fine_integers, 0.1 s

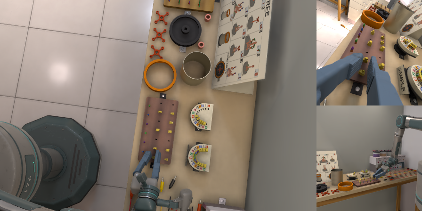R 569 126 44, 5 85 -52, 99 2 13, 15. Base. Camera 559 135 1301, 0 13 -99, 99 13 1
56853,12637,4445,-15538,-17078,-10119,1503,0,0,0

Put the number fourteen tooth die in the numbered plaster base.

56828,13883,5839,-15632,-17124,-10080,1503,-4,-17,-1
